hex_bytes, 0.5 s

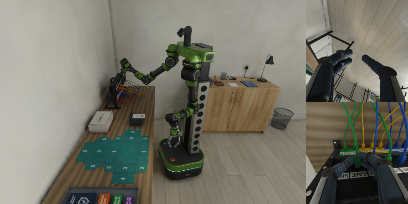R -363 725 2007, -7 99 -11, 6 -11 -99, 7, tips 0 -12 145, 12 11 147, -12 13 147. L 154 957 1053, -24 88 -41, 93 33 16, 22, tips 0 20 146, 12 -19 147, -12 -19 147. Base. Camera 1706, 0 46 89, 100 1 0

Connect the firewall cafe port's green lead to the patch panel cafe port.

7EC8067FD800800800FFF800800800800800800800800800800800800800800800D3A800800800800800800800800800800800800
